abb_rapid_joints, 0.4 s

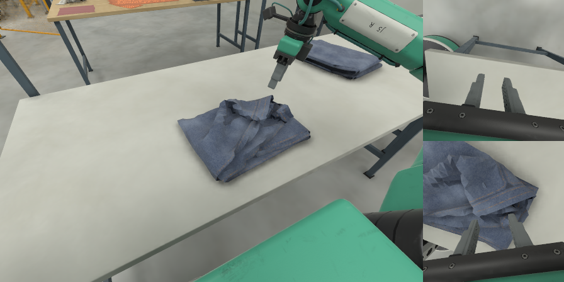R joints 112 76 -90 108 -75 98 2, 507 -428 962, 11 13 -99, 54 -84 -5, 48. L joints 120 74 -100 122 104 -99 -41, 448 369 935, 5 0 -100, 100 1 5, 30. Torso joints 447. Base. Head -26 46. Camera 126 -35 1239, 63 -30 -72, -44 -90 0
T_ROB_R: MoveAbsJ [111.6,75.9,-90.3,107.6,-75.5,98.4,2.1], vmax, fine, tool0;
T_ROB_R: g_MoveTo 48.1;
T_ROB_L: MoveAbsJ [119.9,74.2,-100.5,122.4,104.3,-99.3,-40.9], vmax, fine, tool0;
T_ROB_L: g_MoveTo 29.8;
Set_torso [446.9];
Set_base [0.0,0.0,0.0];
Set_head [-25.8,45.8];

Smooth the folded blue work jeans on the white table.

T_ROB_R: MoveAbsJ [109.4,73.7,-90.6,111.0,-77.1,99.3,-7.6], vmax, fine, tool0;
T_ROB_R: g_MoveTo 46.1;
Set_base [0.1,0.1,0.0];
